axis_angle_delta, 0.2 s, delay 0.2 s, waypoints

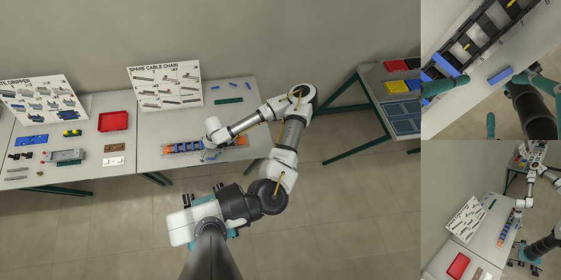R 329 -92 65, -13 16 -98, -98 -16 10, 79, tips 0 -46 199, 40 24 200, -39 22 199. Base. Camera 33 -25 1096, 35 -10 -93, -28 -96 0

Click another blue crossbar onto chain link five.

position: -2.8 -0.9 -1.0; rotation: 0.00 0.00 1.00 31.0; gripper: 7.9; thumb: 0.0 -0.1 0.0; index: 0.0 0.0 0.0; middle: 0.0 0.0 0.0
base: 0.0 0.0 0.0
